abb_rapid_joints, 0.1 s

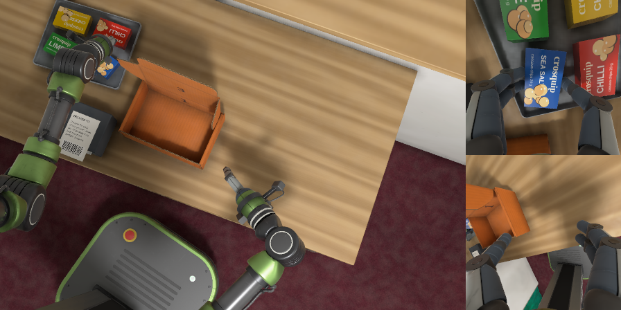R joints 11 -11 104 66 -84 82, 457 -131 914, 28 38 -88, -12 -90 -42, 104, tips 0 -61 145, 12 60 147, -12 60 147. L joints 18 4 79 8 -42 150, 536 391 811, 1 21 -98, 100 -5 0, 52, tips 0 35 145, 12 -35 146, -12 -35 146. Torso joints 735. Base. Camera 326 -180 2309, 13 8 -99, 56 -83 0
T_ROB_R: MoveAbsJ [10.9,-11.1,104.1,65.6,-84.0,82.4], vmax, fine, tool0;
T_ROB_R: g_MoveTo 104.0;
T_ROB_R: Set_thumb [0.0,-61.2,145.4];
T_ROB_R: Set_index [11.5,59.8,146.7];
T_ROB_R: Set_middle [-11.5,59.8,146.5];
T_ROB_L: MoveAbsJ [18.5,4.3,79.3,7.5,-42.4,150.3], vmax, fine, tool0;
T_ROB_L: g_MoveTo 52.2;
T_ROB_L: Set_thumb [0.0,34.7,145.3];
T_ROB_L: Set_index [11.5,-34.6,146.5];
T_ROB_L: Set_middle [-11.5,-34.7,146.4];
Set_torso [734.8];
Set_base [0.0,0.0,0.0];

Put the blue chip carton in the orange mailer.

T_ROB_R: MoveAbsJ [10.9,-11.1,104.1,65.7,-84.0,82.4], vmax, fine, tool0;
T_ROB_R: g_MoveTo 104.7;
T_ROB_R: Set_thumb [0.0,-61.3,145.3];
T_ROB_R: Set_index [11.5,59.4,146.6];
T_ROB_R: Set_middle [-11.5,59.4,146.4];
T_ROB_L: MoveAbsJ [18.4,3.1,87.1,6.6,-49.0,151.6], vmax, fine, tool0;
T_ROB_L: g_MoveTo 37.2;
T_ROB_L: Set_thumb [0.0,29.1,144.5];
T_ROB_L: Set_index [11.5,-29.8,145.7];
T_ROB_L: Set_middle [-11.5,-30.0,145.6];
